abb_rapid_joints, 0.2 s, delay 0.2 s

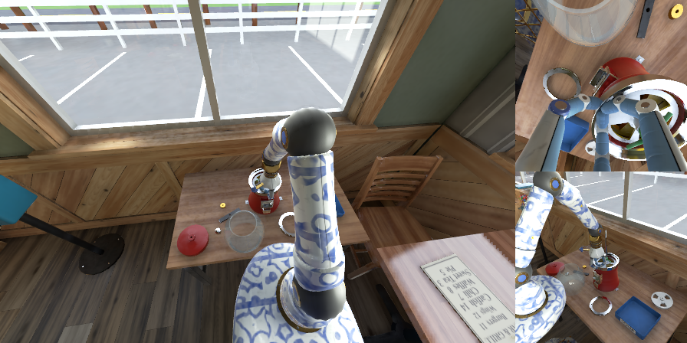R joints -5 31 -1 115 1 34 -1, 475 32 189, 0 0 -100, 100 7 0, 1, tips 0 -9 141, 6 5 134, -6 6 133. Torso joints 581. Base. Head -7 49. Camera 18 142 882, 66 -8 -75, -12 -99 0
MoveAbsJ [-5.3,31.4,-1.2,114.8,1.2,33.9,-0.8], vmax, fine, tool0;
g_MoveTo 0.9;
Set_thumb [0.0,-9.2,140.8];
Set_index [6.1,4.9,133.6];
Set_middle [-5.9,5.9,133.1];
Set_torso [580.6];
Set_base [0.0,0.0,0.0];
Set_head [-7.0,48.6];

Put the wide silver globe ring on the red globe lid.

MoveAbsJ [-5.3,31.7,-1.2,114.7,1.3,33.7,-0.7], vmax, fine, tool0;
g_MoveTo 0.8;
Set_thumb [0.0,19.5,123.1];
Set_index [1.8,1.3,130.9];
Set_middle [-3.0,1.3,130.7];
